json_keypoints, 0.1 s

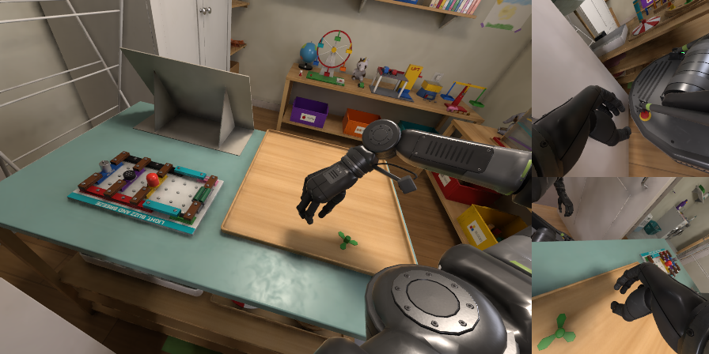R 266 -427 838, 1 0 -100, 38 92 1, 22, tips 15 28 124, 24 65 125, 6 65 125, -10 40 66, -21 39 60. L 23 255 439, 5 -16 -99, -84 53 -13, 31, tips 15 -23 124, 21 -70 126, 4 -70 125, -12 -71 122, -28 -73 109. Base. Head -45 34. Camera 150 -64 1246, 47 -59 -66, -69 -71 14
{"right": {"points": [264.8, -427.0, 957.5, 258.1, -446.1, 837.4, 274.3, -407.3, 837.7], "thumb": [15.1, 28.4, 124.3], "index": [23.7, 65.3, 125.4], "middle": [6.3, 65.5, 125.2], "ring": [-9.8, 40.0, 66.4], "little": [-21.2, 38.8, 59.7]}, "left": {"points": [17.1, 274.7, 557.7, 1.3, 268.5, 436.2, 44.3, 241.4, 442.8], "thumb": [15.2, -23.5, 124.4], "index": [20.9, -69.6, 125.6], "middle": [4.1, -69.7, 125.4], "ring": [-12.4, -70.5, 121.6], "little": [-27.8, -72.6, 109.2]}, "base": [0.0, 0.0, 0.000], "head": [-0.785, 0.594]}

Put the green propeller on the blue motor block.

{"right": {"points": [214.9, -461.5, 957.3, 206.9, -480.8, 837.2, 222.7, -441.3, 837.4], "thumb": [14.4, 27.9, 124.7], "index": [23.3, 64.7, 124.9], "middle": [6.3, 65.7, 125.3], "ring": [-9.9, 40.2, 66.9], "little": [-21.1, 39.4, 59.3]}, "left": {"points": [17.5, 274.9, 557.6, 1.7, 268.4, 436.1, 44.5, 241.5, 442.7], "thumb": [15.3, -23.2, 124.5], "index": [20.9, -69.8, 125.6], "middle": [4.1, -69.9, 125.4], "little": [-27.6, -73.1, 109.1]}, "base": [0.1, 0.2, 0.000]}
